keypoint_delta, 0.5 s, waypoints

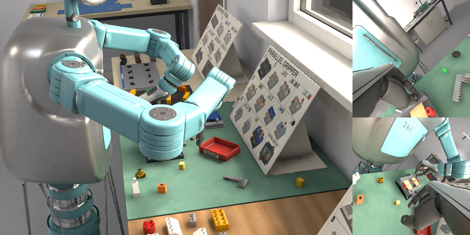R 14 639 1216, 0 100 0, -48 0 88, 11, tips 15 28 125, 15 66 125, 6 44 74. L -138 689 1442, -9 100 0, 99 9 15, 0, tips 15 -37 124, 16 -55 126, 7 -45 63. Base. Camera 773, -3 42 91, 100 6 0

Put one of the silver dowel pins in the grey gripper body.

R500500500502500496498500504t500500500i500500500m500500499 L500504500t501497499i501502499m500501501
